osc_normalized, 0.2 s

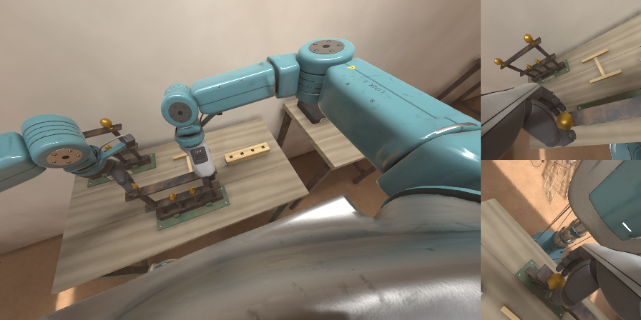R 371 -8 298, 40 8 -91, -91 -2 -40, 40, tips 15 19 125, 21 74 126, 4 74 125. L 379 204 299, -39 -13 -91, -81 -42 41, 40, tips 15 -19 124, 22 -74 125, 4 -74 125. Base. Head -21 57. Camera 100 -25 727, 51 -19 -84, -35 -94 0

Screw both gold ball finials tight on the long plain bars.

[0.011, -0.010, -0.003, 0.002, 0.003, 0.667, 0.17, 0.000, 0.000, 0.000, 0.000, 0.000, 0.000, 0.000, 0.000, 0.000, -0.002, 0.012, 0.000, -0.002, 0.000, 0.662, 0.17, 0.000, 0.000, 0.000, 0.000, 0.000, 0.000, 0.000, 0.000, 0.000, 0.000, 0.000, 0.000, 0.000, 0.000]
